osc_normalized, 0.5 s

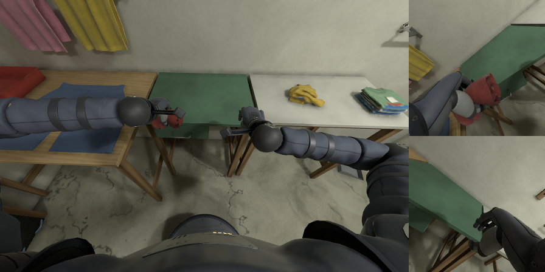R 494 -179 904, 37 -4 -93, 92 -10 37, 31, tips 15 24 124, 21 70 125, 4 70 125, -12 70 122, -28 72 110. L 515 118 927, 17 -2 -98, -98 10 -17, 15, tips 16 -27 125, 21 -58 126, 4 -58 125, -12 -51 122, -27 -53 109. Base. Head -3 54. Camera 124 -5 1343, 59 -4 -81, -6 -100 0

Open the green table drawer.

[0.064, 0.726, -0.304, -0.035, -0.288, -0.001, 0.35, 0.000, 0.000, 0.000, 0.000, 0.000, 0.000, 0.000, 0.000, 0.000, 0.000, 0.000, 0.000, 0.000, 0.000, 0.000, 0.000, 0.000, 0.000, 0.000, 0.000, 0.000, 0.98, 0.000, 0.000, 0.000, 0.000, 0.000, 0.000, 0.000, 0.000, 0.000, 0.000, 0.000, 0.000, 0.000, 0.000, 0.000, 0.000, 0.000, 0.000, 0.000, 0.000]
